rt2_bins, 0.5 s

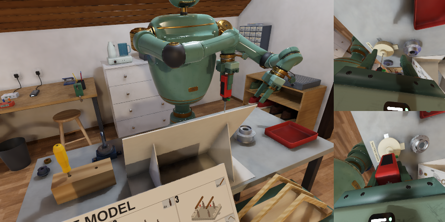R 316 87 213, 1 1 -100, 100 0 1, 42. L 410 217 157, -23 -41 -88, 87 -49 0, 65. Base. Camera 1035 -496 516, -85 31 -43, 38 92 -6

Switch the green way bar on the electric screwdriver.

0 128 128 129 128 128 128 181 128 128 128 128 128 128 104 128 128 128
